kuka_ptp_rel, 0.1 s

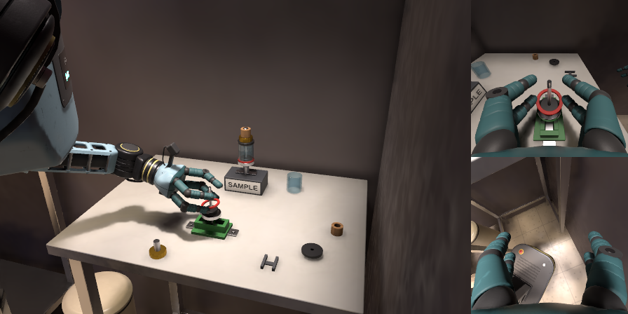R joints -41 14 -2 104 47 -33 45, 280 -193 818, 50 38 -78, 46 -88 -14, 112, tips 19 -66 131, 19 66 131, -19 66 131, -19 -66 131. L joints -37 6 11 106 95 -47 -10, 365 183 953, 73 -62 -30, -65 -76 0, 37, tips 19 27 131, 19 -26 131, -19 -28 131, -19 28 132. Torso joints 889. Base. Camera 139 -546 1401, 34 84 -42, 93 -38 -2

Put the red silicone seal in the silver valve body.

L: PTP_REL {A1 0.22, A2 -0.10, A3 0.00, A4 -0.57, A5 0.21, A6 -0.10, A7 -0.50}
L: GRIP(36.6)
